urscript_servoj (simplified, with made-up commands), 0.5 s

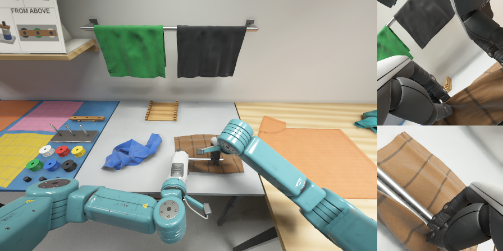R joints 46 21 -47 112 22 -103 53, 479 -100 802, -21 0 -98, 98 -1 -21, 0, tips 15 39 125, 23 50 126, 4 49 125. L joints 56 20 -95 122 -30 -101 88, 458 21 831, 58 -1 -81, -81 1 -58, 0, tips 14 -41 124, 21 -54 125, 4 -54 124. Torso joints 234. Base. Head 0 45. Camera 180 0 1290, 71 0 -71, 0 -100 0
right: servoj([0.8084, 0.3650, -0.8289, 1.9608, 0.3878, -1.7972, 0.9261])
right: rq_move(255)
right: set_thumb([0.015, 0.039, 0.125])
right: set_index([0.023, 0.050, 0.126])
right: set_middle([0.004, 0.049, 0.125])
left: servoj([0.9787, 0.3487, -1.6531, 2.1228, -0.5223, -1.7713, 1.5379])
left: rq_move(255)
left: set_thumb([0.014, -0.041, 0.124])
left: set_index([0.021, -0.054, 0.125])
left: set_middle([0.004, -0.054, 0.124])
set_torso([0.234])
set_base([0.000, 0.000, 0.0000])
set_head([0.0009, 0.7846])

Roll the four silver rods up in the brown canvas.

right: servoj([0.8230, 0.3831, -0.8436, 2.0252, 0.3868, -1.8272, 0.9604])
right: set_thumb([0.017, 0.056, 0.118])
right: set_index([0.020, 0.037, 0.120])
right: set_middle([0.004, 0.044, 0.122])
left: servoj([0.9832, 0.3492, -1.6457, 2.1210, -0.5152, -1.7664, 1.5343])
left: set_thumb([0.017, -0.056, 0.119])
left: set_index([0.020, -0.043, 0.121])
left: set_middle([0.004, -0.051, 0.123])
set_head([0.0026, 0.7840])
